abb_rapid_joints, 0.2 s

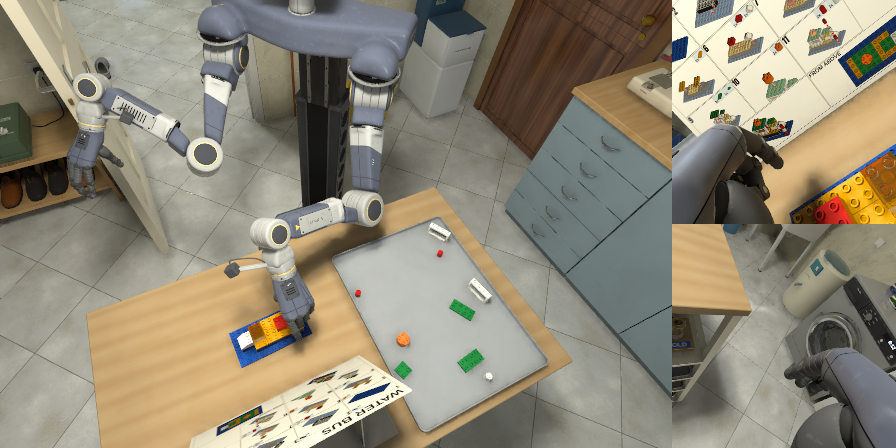R joints -8 64 64 103 -28 -108 -67, 470 -401 1041, 0 0 -100, 100 0 0, 96, tips 15 -12 123, 21 106 124, 4 106 125, -13 107 122, -28 104 102. L joints 14 49 -41 74 -6 -98 67, 617 210 949, 2 1 -100, -67 -74 -3, 50, tips 15 -2 124, 15 -92 125, 7 -44 74, -10 -40 66, -21 -39 60. Torso joints 618. Base. Camera 912 404 1845, -55 -18 -82, -36 93 4
T_ROB_R: MoveAbsJ [-8.1,64.0,64.4,103.0,-28.3,-108.5,-67.0], vmax, fine, tool0;
T_ROB_R: g_MoveTo 96.0;
T_ROB_R: Set_thumb [15.0,-12.0,123.1];
T_ROB_R: Set_index [21.1,105.6,124.2];
T_ROB_R: Set_middle [4.0,106.3,125.3];
T_ROB_R: Set_ring [-12.5,106.7,121.6];
T_ROB_R: Set_little [-28.1,104.4,102.2];
T_ROB_L: MoveAbsJ [13.7,48.8,-40.8,73.9,-5.8,-98.1,66.7], vmax, fine, tool0;
T_ROB_L: g_MoveTo 50.2;
T_ROB_L: Set_thumb [15.0,-2.5,124.5];
T_ROB_L: Set_index [14.7,-91.6,125.4];
T_ROB_L: Set_middle [6.5,-43.7,74.3];
T_ROB_L: Set_ring [-9.8,-40.1,66.0];
T_ROB_L: Set_little [-21.1,-39.3,59.6];
Set_torso [618.5];
Set_base [0.0,0.0,0.0];

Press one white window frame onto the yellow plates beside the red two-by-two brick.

T_ROB_R: MoveAbsJ [-8.1,64.0,64.5,103.0,-28.2,-108.4,-67.0], vmax, fine, tool0;
T_ROB_L: MoveAbsJ [22.6,44.0,-42.3,82.8,-5.9,-99.7,62.1], vmax, fine, tool0;
T_ROB_L: Set_thumb [15.1,-2.5,124.5];
T_ROB_L: Set_index [14.7,-91.5,125.5];
T_ROB_L: Set_middle [6.5,-43.9,73.7];
T_ROB_L: Set_ring [-9.9,-40.1,65.9];
T_ROB_L: Set_little [-21.7,-39.4,59.1];
Set_base [0.0,0.1,0.0];
